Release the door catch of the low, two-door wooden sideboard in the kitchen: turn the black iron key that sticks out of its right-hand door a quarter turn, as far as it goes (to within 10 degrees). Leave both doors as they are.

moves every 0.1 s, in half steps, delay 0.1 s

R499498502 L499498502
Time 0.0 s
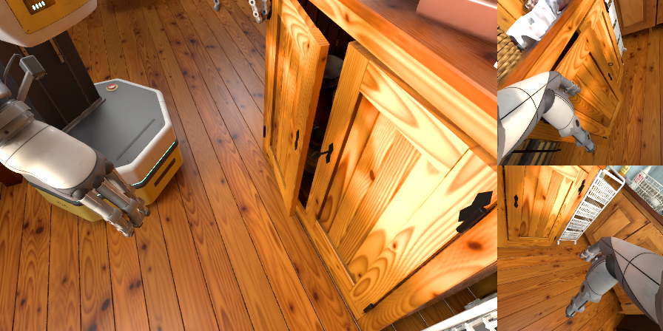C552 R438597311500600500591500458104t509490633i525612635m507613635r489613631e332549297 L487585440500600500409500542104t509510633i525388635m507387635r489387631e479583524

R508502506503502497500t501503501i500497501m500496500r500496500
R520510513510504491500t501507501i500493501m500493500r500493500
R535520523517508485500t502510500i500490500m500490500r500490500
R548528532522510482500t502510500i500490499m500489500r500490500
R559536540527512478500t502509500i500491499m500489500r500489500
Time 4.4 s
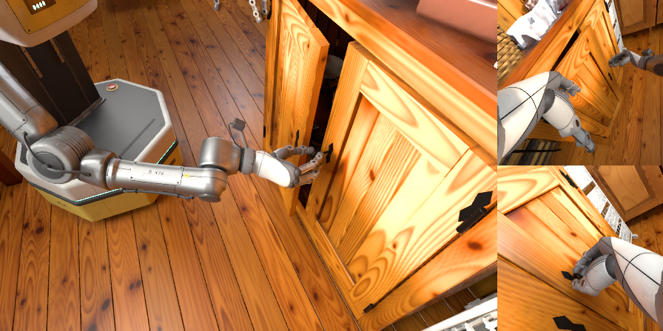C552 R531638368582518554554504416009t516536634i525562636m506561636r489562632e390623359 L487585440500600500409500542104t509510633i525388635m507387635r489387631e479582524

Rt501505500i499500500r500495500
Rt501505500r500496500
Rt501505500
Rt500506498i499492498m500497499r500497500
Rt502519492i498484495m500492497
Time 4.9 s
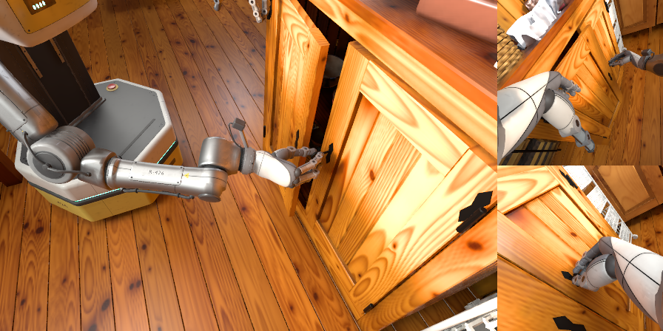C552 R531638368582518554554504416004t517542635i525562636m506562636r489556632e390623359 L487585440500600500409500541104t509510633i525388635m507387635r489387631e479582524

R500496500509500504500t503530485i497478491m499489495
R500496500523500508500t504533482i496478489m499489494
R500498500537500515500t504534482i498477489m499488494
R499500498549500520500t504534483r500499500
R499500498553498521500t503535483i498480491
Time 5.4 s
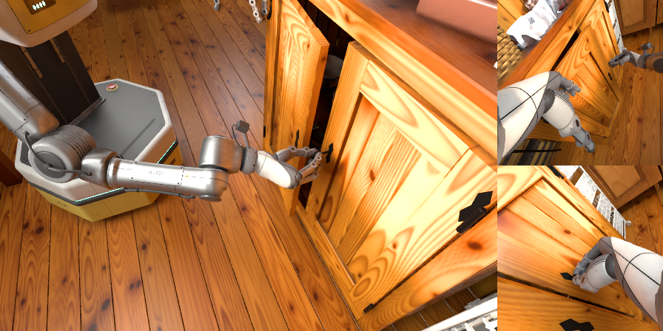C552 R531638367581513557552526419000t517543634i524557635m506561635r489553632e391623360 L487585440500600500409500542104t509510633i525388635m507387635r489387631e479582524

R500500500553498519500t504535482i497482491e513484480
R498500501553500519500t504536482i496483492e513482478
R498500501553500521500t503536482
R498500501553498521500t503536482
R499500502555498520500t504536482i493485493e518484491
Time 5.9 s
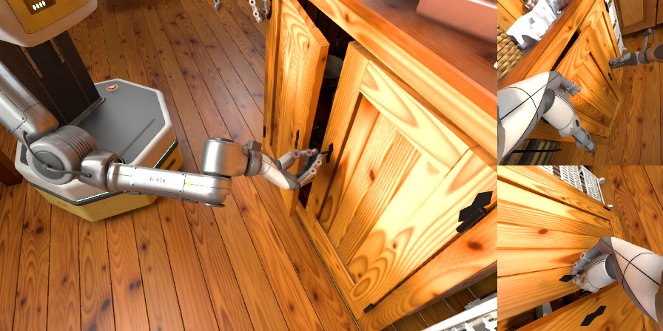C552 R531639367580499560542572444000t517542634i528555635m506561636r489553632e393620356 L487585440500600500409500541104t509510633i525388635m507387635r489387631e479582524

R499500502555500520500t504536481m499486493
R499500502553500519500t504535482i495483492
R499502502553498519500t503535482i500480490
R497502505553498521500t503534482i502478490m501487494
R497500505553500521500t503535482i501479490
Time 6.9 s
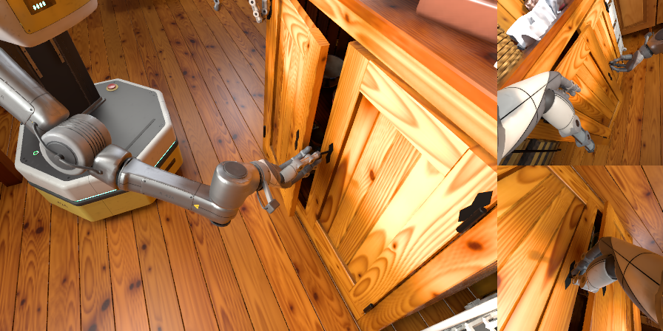C552 R531640367585476547510595531001t517542634i525556635m508562636r489553632e402614358 L487585440500600500409500542104t509510633i525388635m507387635r489387631e479582524

R499498504511500503500t503535482i496483492
Rt503535482
R499496502t503536482
Rt503536482i501482492
R498496501500500500500t503536482i501481491
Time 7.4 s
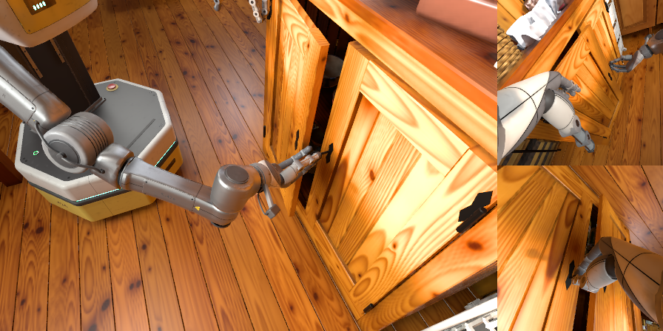C552 R531640367586475545507593537002t517542634i519557635m507562636r489553632e404613359 L487585440500600500409500542104t509510633i525388635m507387635r489387631e479582524

Rt502536481
Rt502536481
Rt502536482i497486494
Rt501531485i496490495m498487494
R500496500497500497500t500514495i498496498m499494498
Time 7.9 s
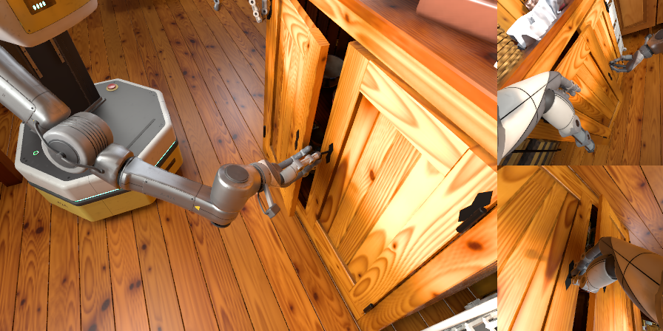C552 R531640367586476545507593537000t517542634i527555635m508561636r489553632e404613358 L487585440500600500409500541104t509510633i525388635m507387635r489387631e479582524

R501496502495500495500t500499500i500500499m501500500
R499496502495500495500i501500500m501501500r500501500
R498494501493500496500t500499500r500502500
R491494496493500496500i500501500m500501500
R482496495495500497500t500498500i499501500m500502500r500503500
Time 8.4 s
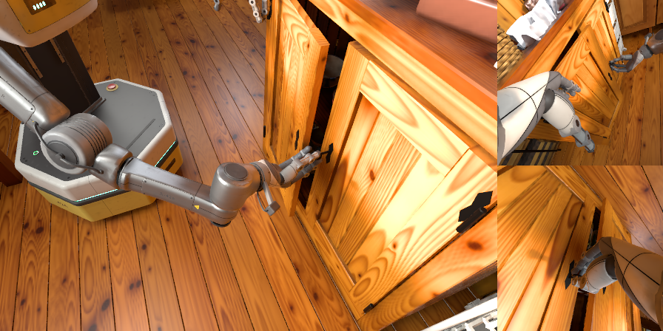C552 R531640367585476547509594532005t517540635i527558635m508563636r489553632e403614358 L487585440500600500409500542104t509510633i525388635m507387635r489387631e479582524

R468496488t499495500i500506499m499505499r500507500
R451498480t499492500i499511499m499509499r500512500
R435498476t499491500i498516499m499510500r500515500
R429498474t498490500i498513500m499510500r500516500
R429500474t498490500i499510501m499509500r500513500
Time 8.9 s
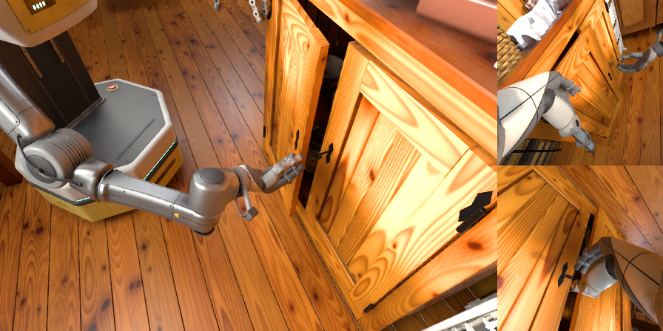C552 R519639362585476547510595529026t515531634i526573635m507574636r489569631e391620354 L487585440500600500409500542104t509510633i525388635m507387635r489387631e479582524

R435500476t498489500i500508501m500510500r500511500
R450498483t498489500i500509501m500510500r500511500
R463498487r500509500
R479498493m500502500r500505500
hold
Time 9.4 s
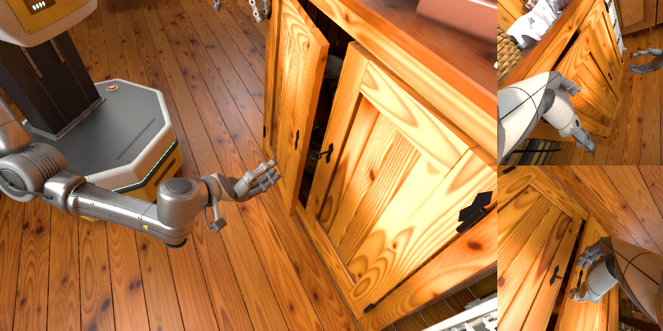C552 R506639357585476547510595530054t513517635i525585636m506587636r489585632e376625349 L487585440500600500409500542104t509510633i525388635m507387635r489387631e479583524

hold
hold
hold
hold
hold
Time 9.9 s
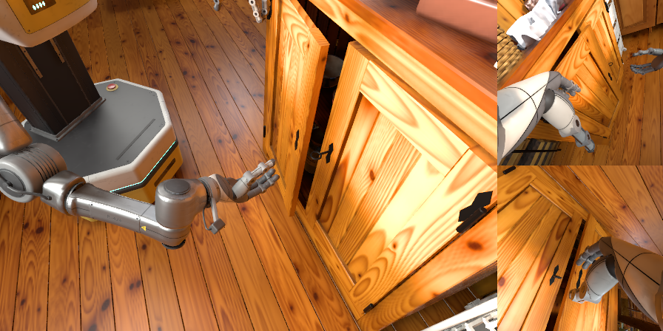C552 R505639357585476547511595530055t513515635i525586636m506587636r489587632e376626349 L487585440500600500409500542104t509510633i525388635m507387635r489387631e479582524

R498498501
hold
hold
hold
hold
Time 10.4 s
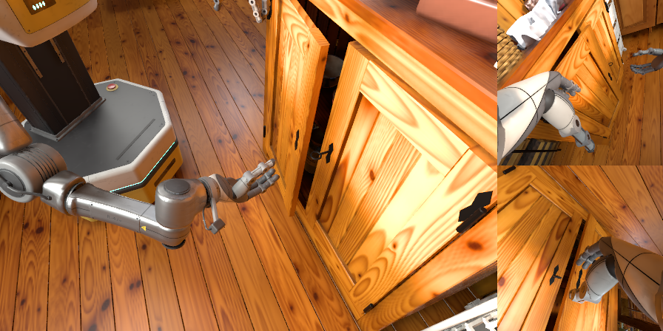C552 R505639357585476547511595530055t513515635i525586636m506587636r489587632e376626349 L487585440500600500409500542104t509510633i525388635m507387635r489387631e479582524

done
